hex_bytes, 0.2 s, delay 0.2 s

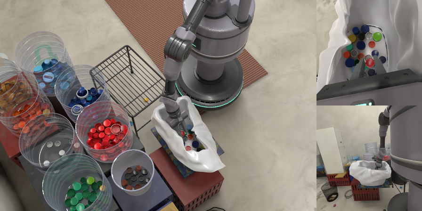R 41 1837 790, 26 91 -31, -76 0 -65, 29. Camera 2199, -4 89 46, 100 5 0

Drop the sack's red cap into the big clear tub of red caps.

8517E55D78198047F6C0F
